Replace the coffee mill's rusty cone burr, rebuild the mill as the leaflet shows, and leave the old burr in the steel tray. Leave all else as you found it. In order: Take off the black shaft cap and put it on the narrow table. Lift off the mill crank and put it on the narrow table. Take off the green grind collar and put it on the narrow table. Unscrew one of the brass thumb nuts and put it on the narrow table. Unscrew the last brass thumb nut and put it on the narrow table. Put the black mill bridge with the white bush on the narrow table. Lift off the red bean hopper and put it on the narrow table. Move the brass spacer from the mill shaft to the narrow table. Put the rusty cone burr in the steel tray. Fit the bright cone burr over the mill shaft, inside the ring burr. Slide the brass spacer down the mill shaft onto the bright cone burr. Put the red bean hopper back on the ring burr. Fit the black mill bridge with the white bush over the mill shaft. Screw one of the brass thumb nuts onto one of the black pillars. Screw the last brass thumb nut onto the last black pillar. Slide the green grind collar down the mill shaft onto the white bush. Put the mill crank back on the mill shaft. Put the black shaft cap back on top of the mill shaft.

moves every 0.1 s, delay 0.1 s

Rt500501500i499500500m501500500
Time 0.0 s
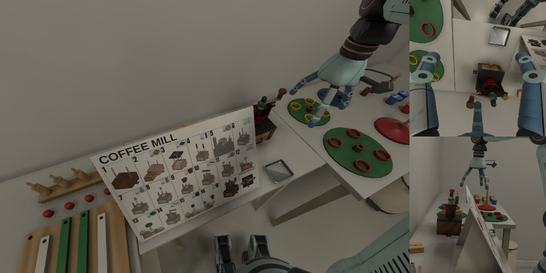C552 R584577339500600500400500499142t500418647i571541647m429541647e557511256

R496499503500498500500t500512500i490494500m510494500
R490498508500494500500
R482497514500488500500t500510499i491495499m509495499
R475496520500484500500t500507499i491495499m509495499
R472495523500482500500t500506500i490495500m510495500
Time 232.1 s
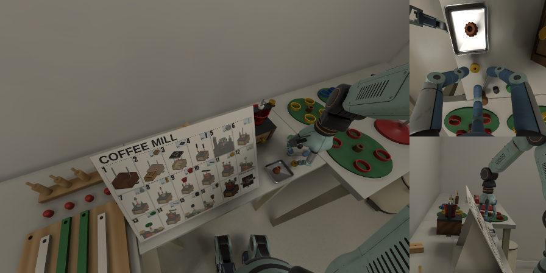C552 R589628323500600500516500599038t500473647i523514647m476514647e560512260

R501512499500497500500
R500505500
R500502500
hold
hold
R501505500t500505500i496497500m504497500
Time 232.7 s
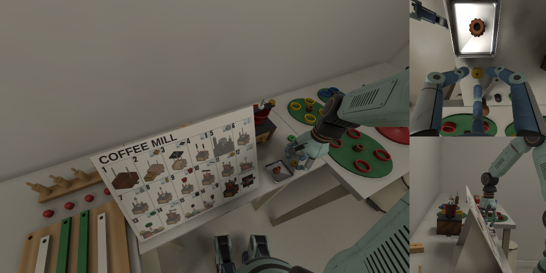C552 R589631323500600500515500599038t500473647i523514647m476514647e560513262

R501510499m505497500
R500510499t500506500i496497500m505497500
R500507499t500506500i495497500m505497500
R500504500t500505500i495497500m505497500
Rt500505500i495497500m505497500
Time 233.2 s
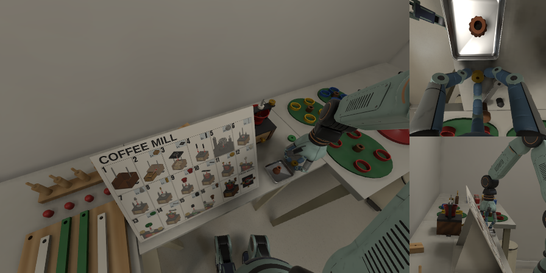C552 R589635322500600500515500599022t500482647i517510647m483510647e561514264

Rt500501500i495497500m503498500
Rt500504498i495497497m506497497
Rt500508496i490494494m511494494
Rt500511495i488494493m513493493
R500499500t500508496i491495495m510494494
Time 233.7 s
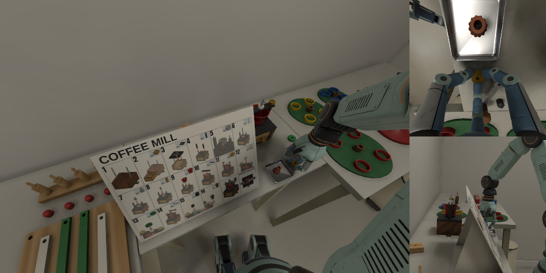C552 R589635322500600500515500599019t500483647i515508646m485509647e561514264

R500498500
R500497500
R500495500500499500500m510494495
R498483502500494500500
R494469506500487500500
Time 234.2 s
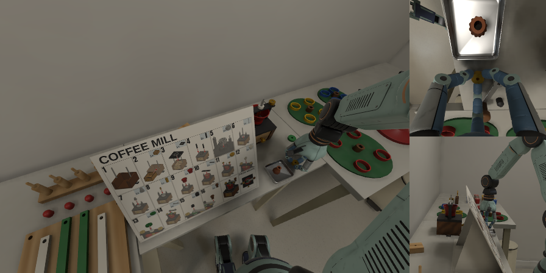C552 R589631323500600500511500599019t500483646i515509646m484509646e560513262

R486460511500474500500
R479456516500462500500t500508496i490495495
R476458519500454500500t500509496i489495495m511493494
R474461520500450500500t500510496i488494494m513492493
R473466520500449501500i487493493m514492492
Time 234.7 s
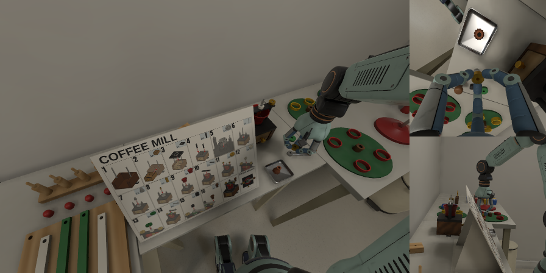C552 R578608331501600500443500582019t500483646i515509646m484509646e556510255

R473469521500448501500t500510495
R474472521500448500500
R474474520500448500500
R473476520500449501500
R473479520500449501500
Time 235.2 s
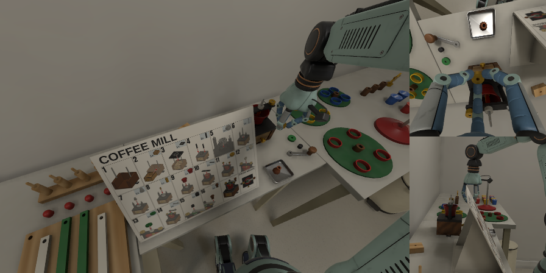C552 R565594341501600500400501508018t500483646i515509646m485509646e554511258

R473482521500448501500
R474484521500448500500
R474488520500448500500
R473493519500449501500
R476503517500455501500
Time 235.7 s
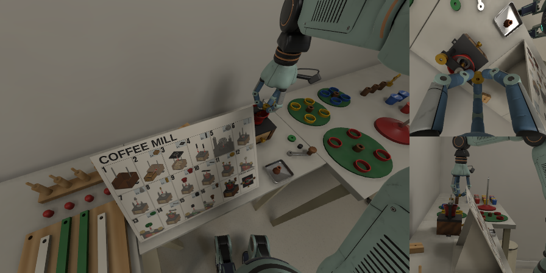C552 R550585352501600500438500421018t500483646i515509646m485509646e552515267

R480511515501462501500
R489514509501476501500
R496513503500490500500
R499508500500498500500
R500504500
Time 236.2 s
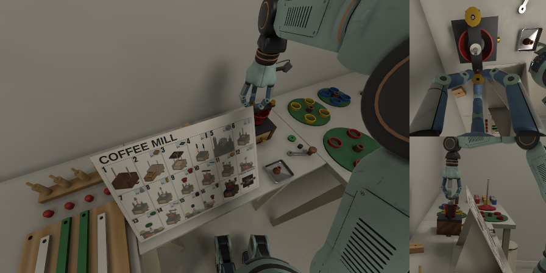C552 R543591357500600500482500402018t500483646i515509646m485509646e550517272

hold
hold
hold
R500501500
R500503500
R500504500
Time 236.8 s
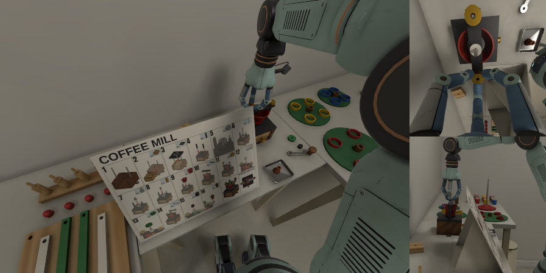C552 R543592357500600500481500402018t500483646i515509646m485509646e550517272

R500505500
R500505500
R500505500
R500504500
hold
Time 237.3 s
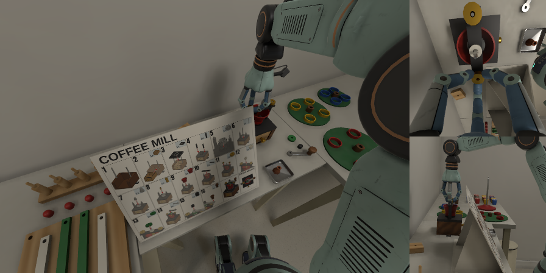C552 R543595357500600500481500402018t500484646i515509646m485509646e550518272

hold
R499500500500505496500t500511495i485492492m516490491
R498501499499513492500m516489491
R497501499500527490500t500512495
R498501500502540490500
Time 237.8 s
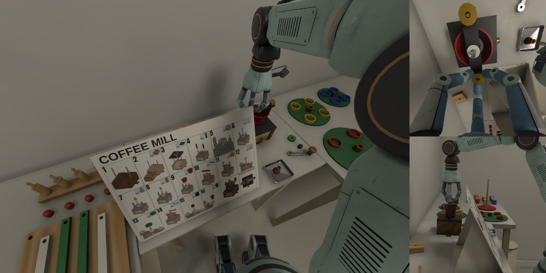C552 R543595357509600499461503408018t500483646i516508646m485509646e549518273

R499501500504548494500
R499501500506551497500
R500501500507552498500t500513494i483494491m514490492
R500501500507553498500
R500501500507553498500
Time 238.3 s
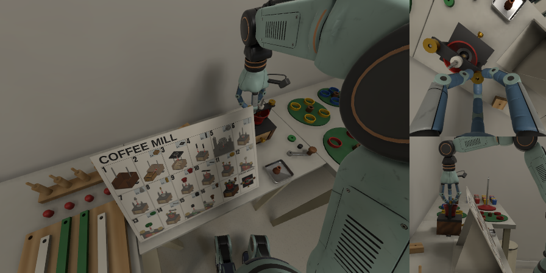C552 R542595357514599497403513480018t500483647i515507646m485508646e548519274

R500501500508552498500
R500501500508553498500
R500500500507553499500
R500500500507553499500t500514493i485495493
R500501500508553498500
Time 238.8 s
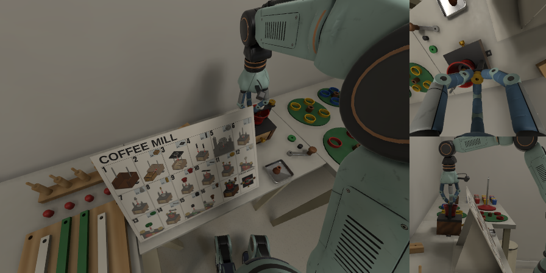C552 R542595357514599497431512572018t500483647i514508645m484508646e548519274

R500501500508552498500
R501500500507553498500
R501500501507553499500i487493494m517490491
R501501501508552498500
R501500500508552498500m518489490
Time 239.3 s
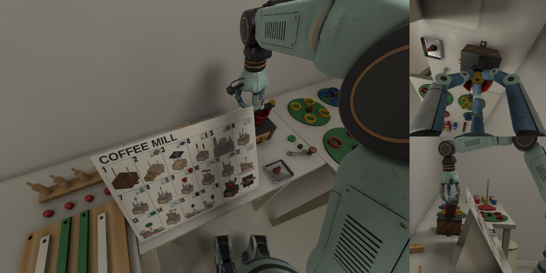C552 R542595357514599498523499597018t500484646i514508645m484509647e548519274

R501500500507553498500
R501501500507553498500
R501501500508552498500
R501501500508553498500
R501501500508553498500t500511495i485493492m517488489
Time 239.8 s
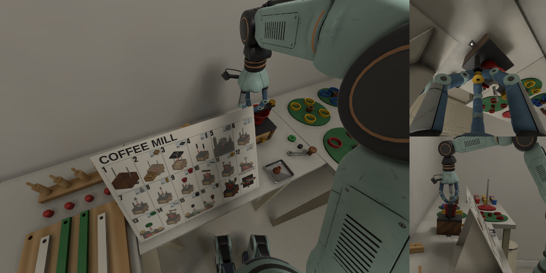C552 R542595357514599498590488542018t500484645i515509646m485509647e548519274

R501501500508553498500
R501501499508553498500
R501501499507553499500
R501501499507553499500
R500501499507553498500
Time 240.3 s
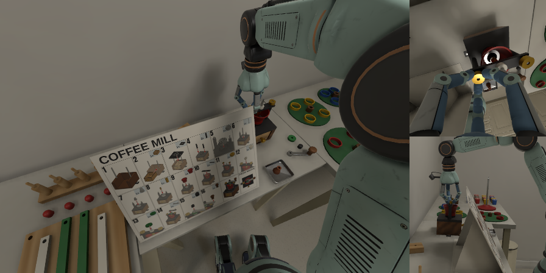C552 R542595357513599497583487445018t500484645i516508646m485509646e548519274

R500501499507548498500i483494492m515488490
R500501499504530498500
R500501499501511499500
hold
hold
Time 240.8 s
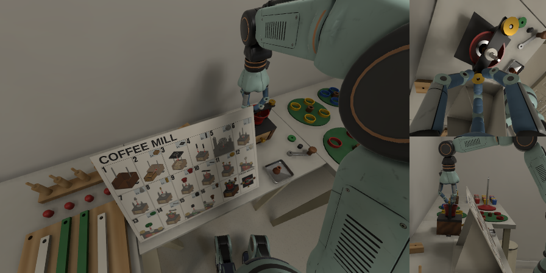C552 R542595357514599498539492408018t500484646i516508647m485509646e548519274

R500500499t500506498i491497496m508494496
R500499499499495500500t500501500i500500501m501500500
R500499499498484500500t500498500i502501500m498501500
R500498499496471500500t500496500i503502500m497502500
R500499499494458501500t500497499i503502499
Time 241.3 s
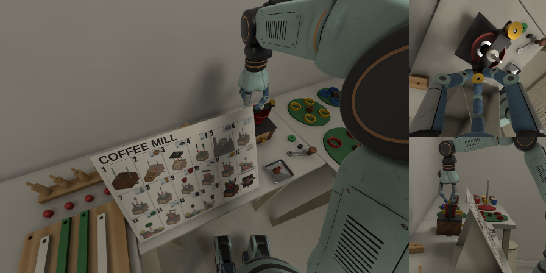C552 R543594357514599498566489426025t500480646i518509647m483510646e548519274

R500500500492449502500
R500500500492445502500
R500500500492444502500t500499500m499500500
R500500500492443501500t500499501i500501500m499500500
R500500500492444501500t500499501
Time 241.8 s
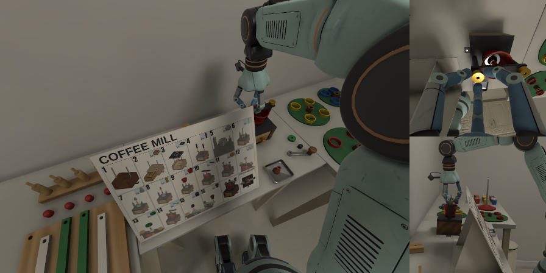C552 R543594357515599497597486522028t500478646i520511647m481511646e548519274

R500500500492445502500t500499501m499500500
R500500500492444502500
R500500500492444502500
R500500500492443502500
R500500500492444502500
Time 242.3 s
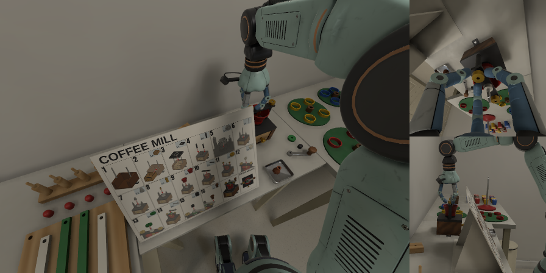C552 R543594357514599498528498596029t500477647i520511647m481511646e548519274

R500500500492444501500
R500500500492444501500
R500500500492444501500
R500500500491444502500
R500500500491444502500
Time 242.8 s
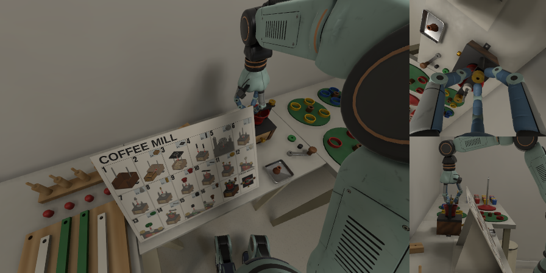C552 R542594357514599497438511578029t500477647i520511647m481511646e548519274

R500500501492444502500
R500500500492443502500
R500500500492444501500
R500500500492444501500
R500500500492444502500
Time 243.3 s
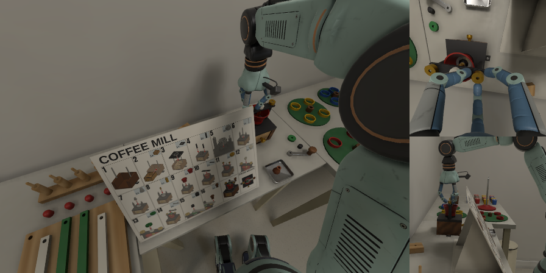C552 R543594357515599497403514481029t500477647i520511647m481511646e548519274

R500500500492444502500
R500500500492444502500
R500500500492444502500
R500501500492444502500
R500503500493448502500
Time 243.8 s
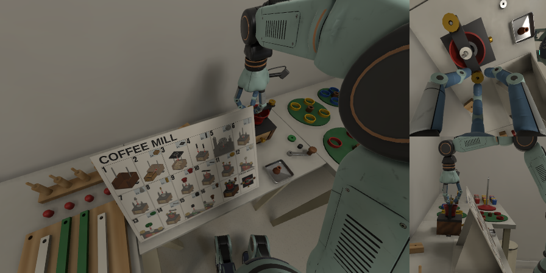C552 R543594357514599497469501405029t500477647i520511647m481511646e548519274

R500502500496467501500
hold
R500500500500498500500
hold
R500500500
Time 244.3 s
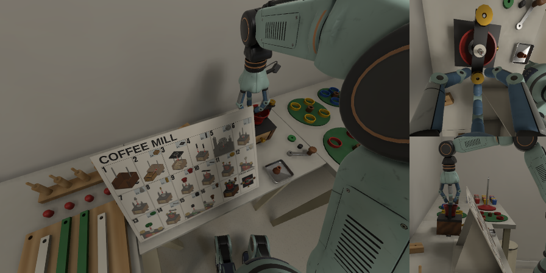C552 R543595357514599498499498400029t500477647i520511647m481511646e548519274

Rt500506500i496498500m504498500
R500500500500501500500
R500500500500502500500t500506500i495497500m504498500
R500500500500502500500t500500499i495497500m504498500
R500500499500502500500t500503499i499499500m501499500
R500500499501505500500t500508497i493496496m507496497
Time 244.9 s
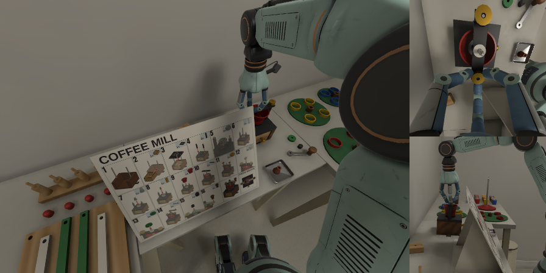C552 R543595357514599497496498400021t500481647i516509648m484509647e548519274

R500500500502512499500t500513495i487493493m512493493
R500500500504528499500t500516492i483491490m516491490
R500500500506543499500t500515493
R501500499507551499500m514491492
R500500499508553498500
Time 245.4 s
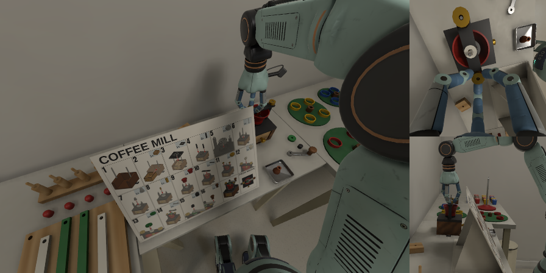C552 R543595357514599497449505414018t500483647i515508646m486509646e548519274

R500499499508554498500i484492491
R500499500508554498500
R500500500507555498500
R500500500508554499500
R500499500508553498500
